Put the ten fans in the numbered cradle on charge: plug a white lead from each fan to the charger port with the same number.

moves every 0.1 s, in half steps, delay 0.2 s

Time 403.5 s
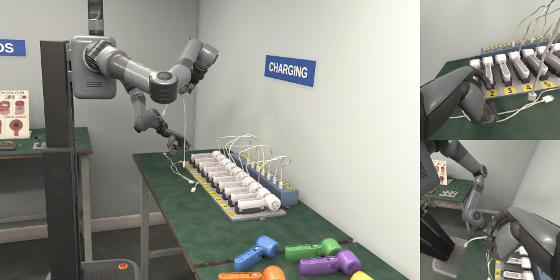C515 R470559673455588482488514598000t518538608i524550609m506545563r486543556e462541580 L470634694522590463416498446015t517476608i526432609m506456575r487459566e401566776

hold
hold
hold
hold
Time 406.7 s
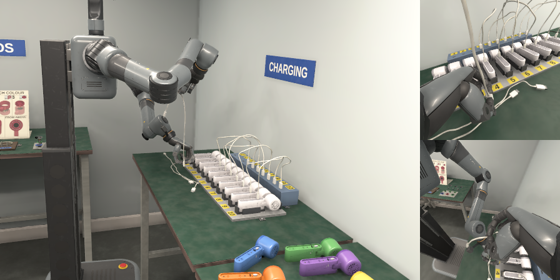C515 R470559673455588482488514598000t518538608i524550609m506545563r486543556e462541580 L477639673510589456404498473000t517466607i524447608m506456573r487459565e413568766

R522516474505510488500 L531446535502480500500m500500497r500500497
R531522467505514484500 L546440544502478500500m500500497e512472519
R537526467504516480500 L562446549502478502500m500500497r500500497e521468514
R544526470506516479500 L576460546500482502500e525474506
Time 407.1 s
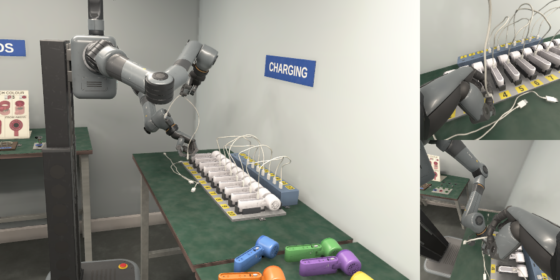C515 R474562669461591487495512599000t518538608i524550609m506545563r486543556e459541576 L482631679514590458407497463000t516466607i524447609m506456570r487459561e413566768

R552526477504516480500 L588478541500488500500m500500497r500499497e528480496
R561526485504516480500 L595492536502492500500e533482485
R566524498502514482500 L597500530502494500500e536486477
R567522508503512484500 L597504526500494500500t504484492m500499498r500499499e538488473
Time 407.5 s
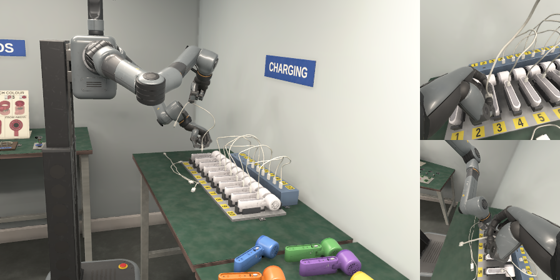C515 R487569663476597495510508599000t518538608i524550609m506545563r486543556e452541568 L502623689518590461412497452000t516466607i524447609m506456566r487459558e420559769

R568518516503510486500 L598504520e541490464
R566516518501508488500 L600504515500496500500e542492454
R558514519501506490500 L597506508e543494444
R548516518501506492500 L593510504500498498500e543494438
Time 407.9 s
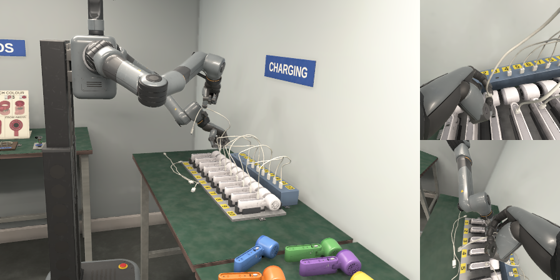C515 R500573665485599498517505598000t518538608i524550609m506545563r486543556e454542570 L521624693519590461414496449000t516465607i524447609m506455564r487458557e427557763

R539518515501504492500 L584514501502498498500
R533518511499504494500 L570518498
R523518508500504496500 L552524497500498498500
R514516505 L534526499
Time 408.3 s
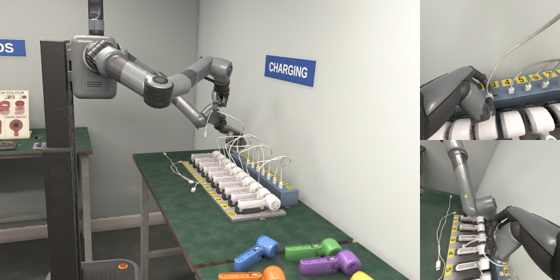C515 R510576669490599499521503598000t518538608i524550609m506545563r486543556e458544576 L540627694520590462415497448000t516465607i524447609m506455564r486458557e436556750

R506514503 L516524499
R502510502500500498500 L506518499i499515489r500499499
R500504502 L500512502
hold
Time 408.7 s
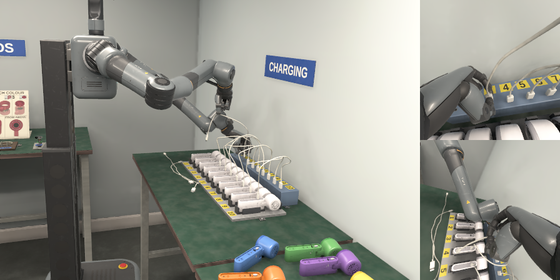C515 R513580670491600498522503597000t518538608i524550609m506545563r486543556e459546578 L547632694521590462415497447000t516465607i524447609m506455564r486457557e439558738

hold
hold
hold
hold
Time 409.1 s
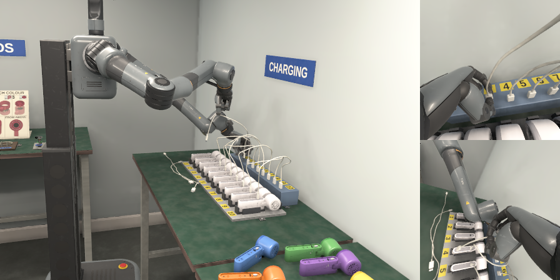C515 R514580670492600498522503597000t518538608i524550609m506545563r486543556e459546578 L547633694521590462415497447000t516465607i524447609m506455564r486457556e439558737

R500500498
hold
R500500498
hold
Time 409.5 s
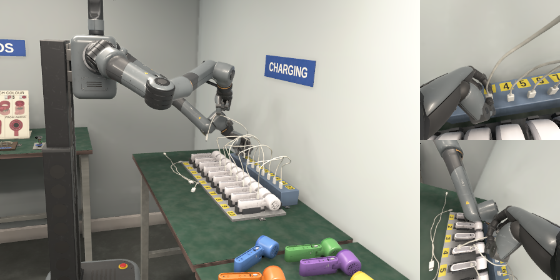C515 R514580670492600498522503597000t518538608i524550609m506545563r486543556e459546578 L547633694521590462415497447000t516465607i524447609m506455564r486457556e439558737

hold
hold
hold
L500502500498496500500
L500506500496494498500
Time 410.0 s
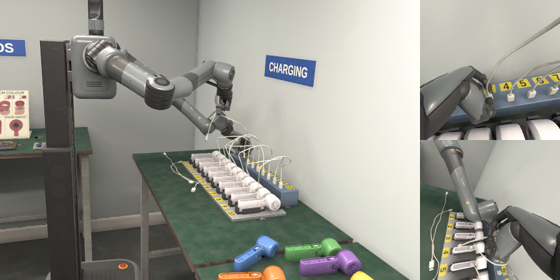C515 R514580669492600498522503597000t518538608i524550609m506545563r486543556e459546578 L547633694521590462415497447000t516465607i524447609m506455564r486457556e439558737

L498508500494494499500
L498508500496494498500
R498498502 L500508502
L500508502
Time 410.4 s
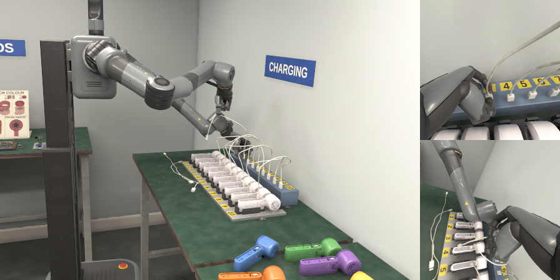C515 R514580669492600498522503597000t518538608i524550609m506545563r486543556e459546578 L547634694523589460417496444000t516465607i524447609m506455564r486457556e439559737

L498510502
L498514502
L498512502
hold
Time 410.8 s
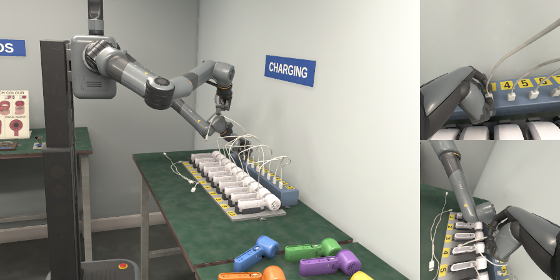C515 R513580670492600498522503597000t518538608i524550609m506545563r486543556e459546578 L547636694524588460418496443000t517465607i524447609m506455564r486457556e438560735

hold
L498514504498506500500
L496518504498510500500
L496520504
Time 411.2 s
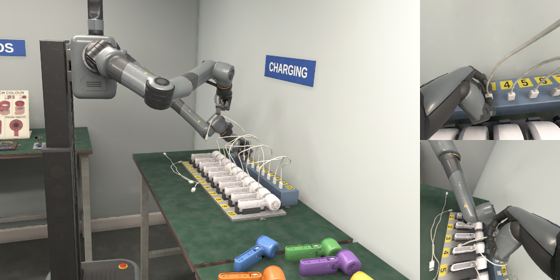C515 R513580670492600498522503597000t518538608i524550609m506545563r486543556e459546578 L547637694523588459417496445000t517465607i524447609m506455564r486457556e438561735

L496520504t505485492
L494522505
L496524504
hold
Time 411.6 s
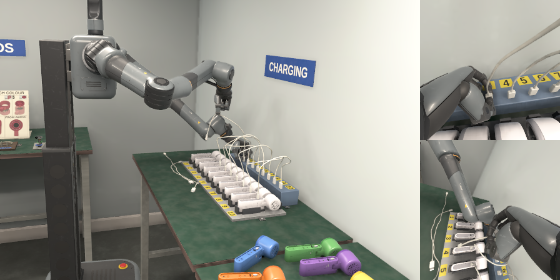C515 R513580669492600498522503597000t518538608i524550609m506545563r486543556e459546578 L547638694523588458415497447000t518465607i525447609m506455564r486457556e438561734

Lt501484493i499515491
L496514502
L498508500502500502500
L498508500
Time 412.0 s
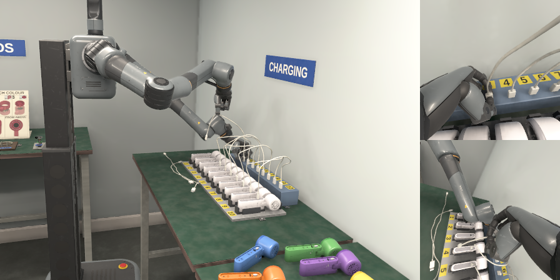C515 R513580670492600498522503597000t518538608i524550609m506545563r486543556e459546578 L547638694523588458415497448000t519466607i525447609m506455564r486457556e438561733

L498508500
R502500498 L498508498
hold
hold
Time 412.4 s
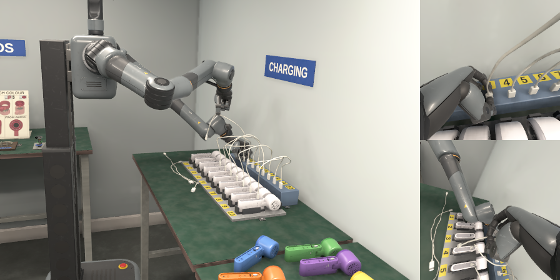C515 R513580670492600498522503597000t518538608i524550609m506545563r486543556e459546578 L547638694522588459415497447000t518465607i525446609m506455564r486457556e438561734

hold
L500504498t501491496i499509494
L500500498t500499500i500501500
Lt500501500i500499500
L498498502t500502500i500498500e503492512
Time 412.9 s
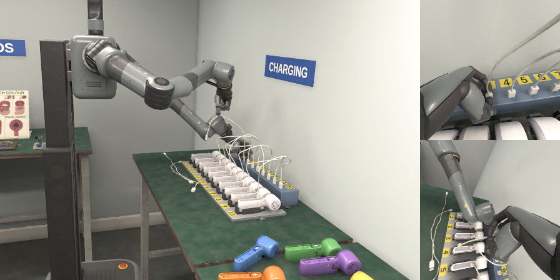C515 R513580669492600498522503597000t518538608i524550609m506545563r486543556e459546578 L547638694522588459415497447000t518465607i525446609m506455564r486457556e438561734

L493486517t500502500i500498500
L487472533t500503500i500498500
L459462542500498502500t500508500i501490499m500501504r500501503
R498500504 L431456538500496502500t500509500i501487500m500500506r500503506
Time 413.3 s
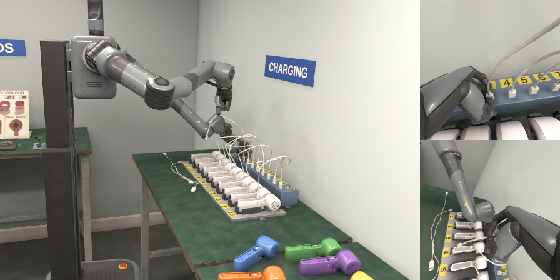C515 R514580669492600498522503597000t518538608i524550609m506545563r486543556e459546578 L546637695522588459415497447001t518467607i525444610m506455564r486457556e438560738

L412456522502494500500m500500506r500503507
L402460505502494502500t500503500m500500506r500502507e453490580
L397464493502492504500i500499500m500500505e459488564
R500502498 L400466487503492508500r500500503e464490549
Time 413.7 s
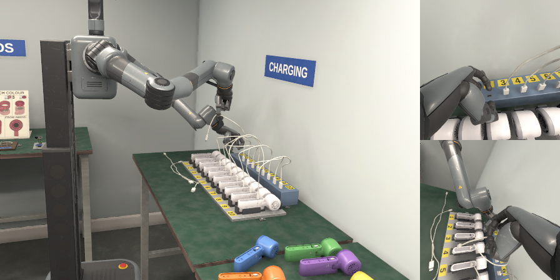C515 R513580670492600498522503597000t518538608i524550609m506545563r486543556e459546578 L530627703523589460417497444016t518476607i526432609m506456570r487460562e428557762

R503506506 L407470474500492518500m500500502e479490532
R504512518 L419474467494492527500e493488517
R509522533 L443482463491494531500
R512532545 L467490465489496533500
